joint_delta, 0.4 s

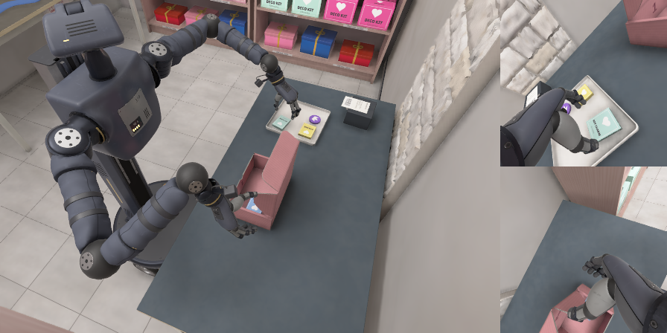R joints 67 43 -44 107 61 -97 146, 602 -183 251, 47 69 -56, 23 -71 -67, 81, tips 15 -1 124, 21 95 125, 4 95 125, -13 94 122, -28 95 107. L joints 69 82 -80 101 81 -42 6, 526 427 71, 2 0 -100, -97 26 -2, 73, tips 15 -3 124, 24 -91 125, 6 -90 126, -10 -40 66, -22 -39 59. Torso joints 640. Base. Camera 733 -561 987, -21 57 -80, 93 36 1

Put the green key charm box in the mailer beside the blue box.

R500500500500500500500499t500500500i500499500m500500500r500499500l500500500 L469486486486478542509501t500500500i500500501m500500500r500500500l500500500
